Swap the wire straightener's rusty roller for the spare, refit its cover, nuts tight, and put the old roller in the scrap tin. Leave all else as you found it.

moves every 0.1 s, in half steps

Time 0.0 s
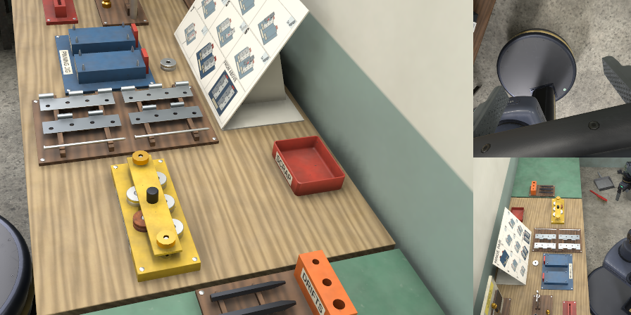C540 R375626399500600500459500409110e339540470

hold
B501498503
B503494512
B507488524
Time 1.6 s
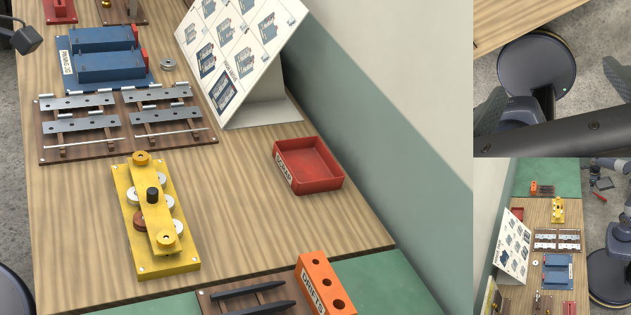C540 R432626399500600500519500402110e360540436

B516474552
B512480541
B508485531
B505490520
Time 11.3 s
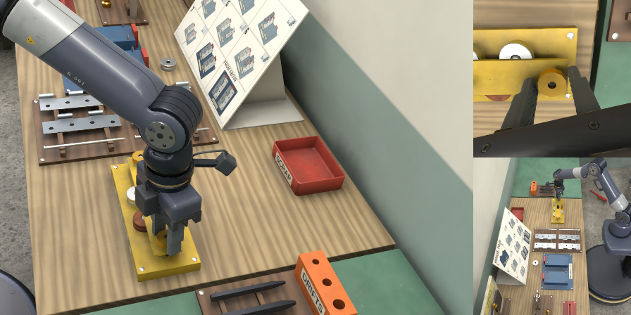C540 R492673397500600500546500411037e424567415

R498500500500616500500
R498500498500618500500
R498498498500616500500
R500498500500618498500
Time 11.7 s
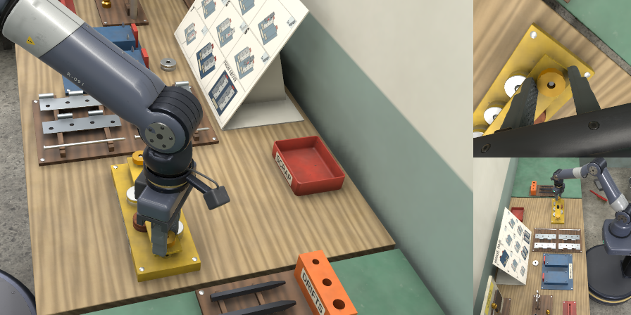C540 R492673397500600500460500408037e424567415

R500498500500618498500
R498498500500618500500
R498498500500616500500
R498500500500616500500
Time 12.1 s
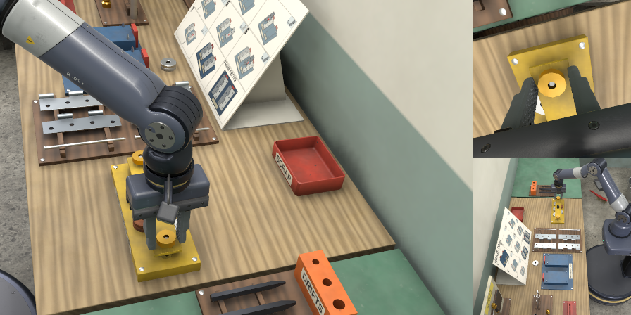C540 R492673397500600500403500474037e424567415

R498500500500618500500
R498498500500620500500
R498498500500618498500
R500498500500616498500
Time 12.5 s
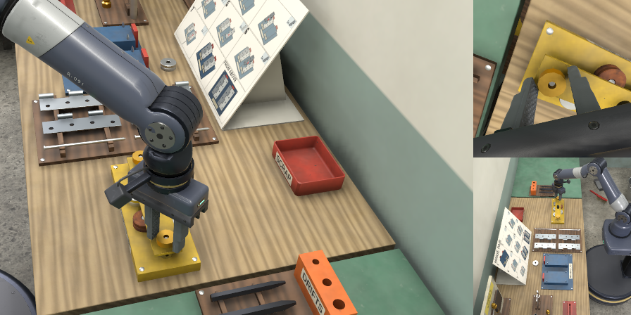C540 R492673397500600500420500560037e424567415

R498498500500618500500
R498500500500620500500
R498500500500610500463
R498498500500568500500
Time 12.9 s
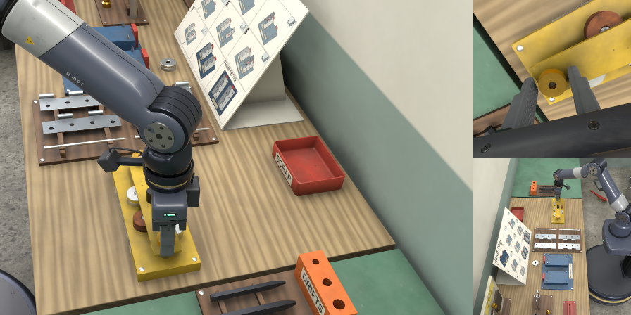C540 R492673397500600500495500600035e424567415

hold
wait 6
R500496500
hold
hold
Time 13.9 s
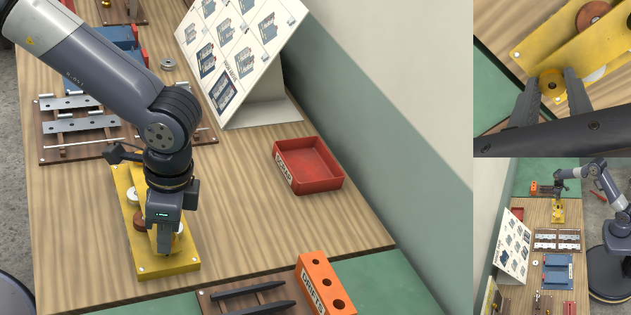C540 R492673397500600500504500600029e424567415

R500496500500452500500
R500496500500402500500
R500496500500384500500
R500496500500380500500
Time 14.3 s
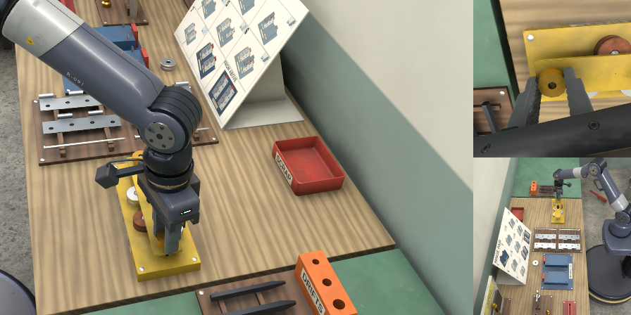C540 R492673397500600500439500580029e424567415

R500496500500380500500
R498496500500380500500
R498496500500382500500
R498496502500382500500
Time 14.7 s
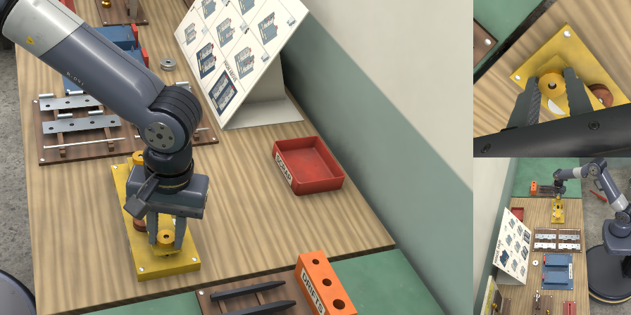C540 R492673397500600500400500501029e424567415

R498496502500384500500
R498496502500382500500
R498496500500382500500
R498496500500382500500
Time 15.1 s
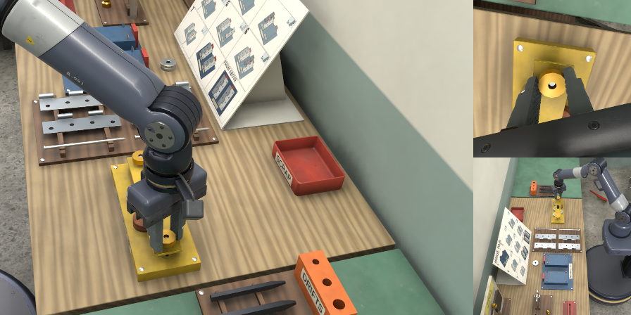C540 R492673397500600500437500423029e424567415

R498496500500380500500
R498496500500382500500
R498496500500380500500
R498496500500382500500
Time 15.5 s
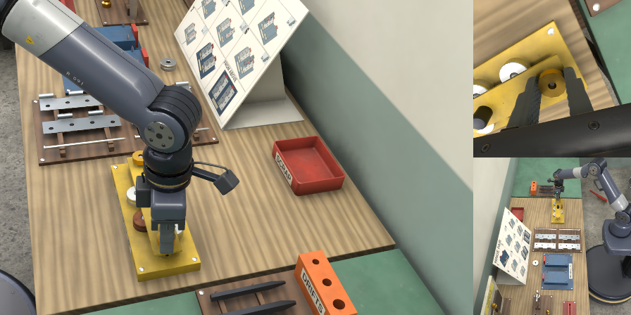C540 R492673397500600500522500402029e424567415

R498496500500382500500
R498496500500382500500
R498496500500382500500
R498496500498380500500
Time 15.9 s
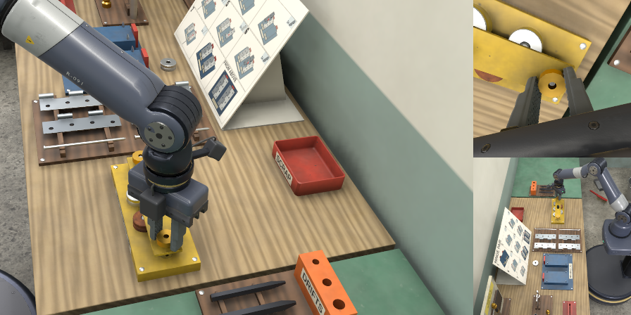C540 R492673397500600500590500456029e424567415

R498496500498384500500
R498496500500380500500
R498496500500382500500
R498496500500380500500
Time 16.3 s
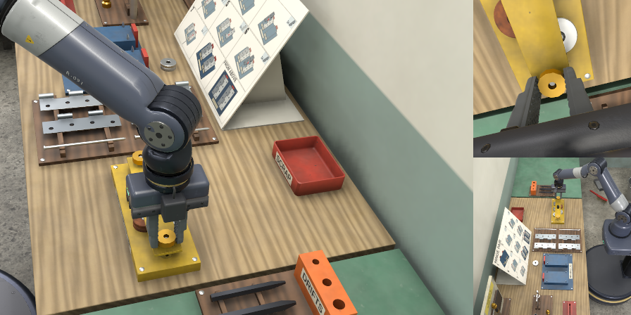C540 R492673397500600500590500543029e424567416

R498496500500382500500
R498496500500392500510
R500496500500432500508
hold
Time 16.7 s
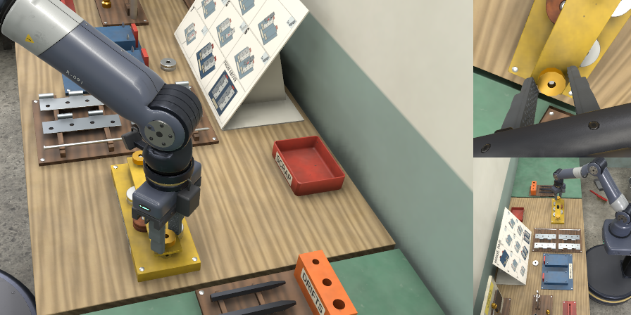C540 R492672397500600500547500588037e424567416

R498500500500496500500
R498500500500508500500
R498498500500550500500
R498498498500596500500
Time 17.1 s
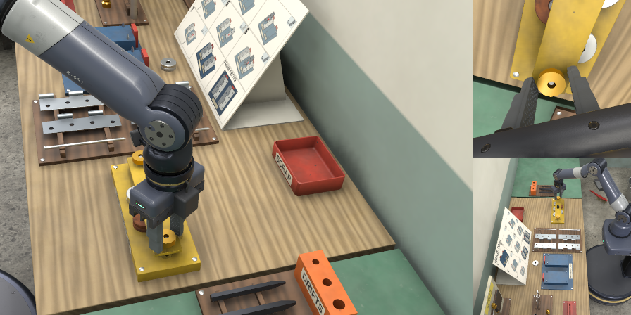C540 R492672397500600500567500574037e424567416

R498498498500614500500
R498500500500618500500
R498500500500618500500
R498498500500618500500
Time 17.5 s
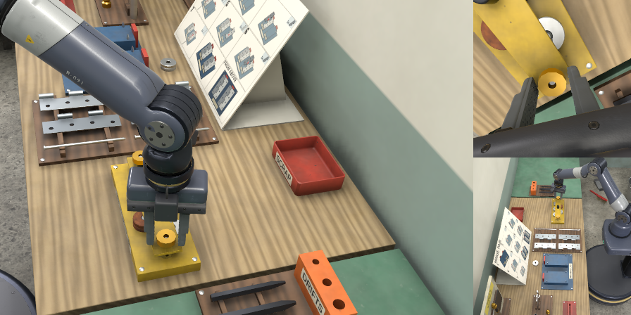C540 R492673397500600500600500493037e424567416

R498498500500618500500
R498498500500620500500
R498500500500618500500
R498498500500616500500
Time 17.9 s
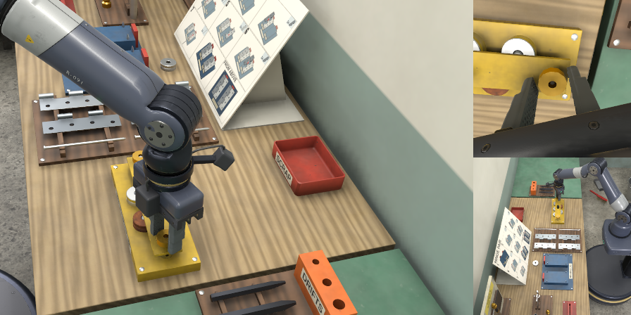C540 R492673397500600500557500418037e424567416

R500498500500616500500
R500498500500618500500
R498500500500616500500
R498498500500620500500
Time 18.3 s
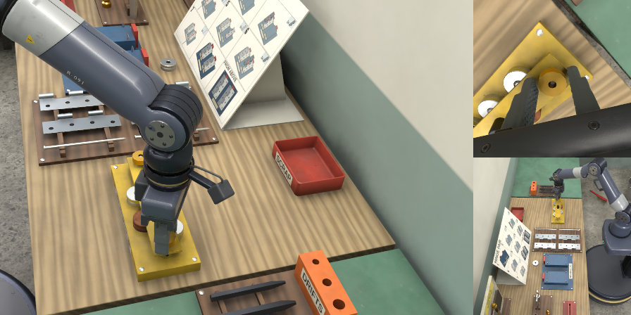C540 R492673397500600500470500405037e424567416

R498498500500620500500
R498498500500616498500
R498500500500618498500
R500498500500618500500
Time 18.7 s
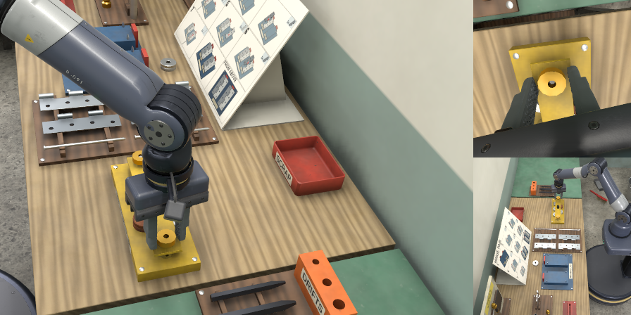C540 R492673397500600500407500463037e424567416

R500498500500618500500
R498498500500618500500
R498500500500618500500
R498500498500618500500
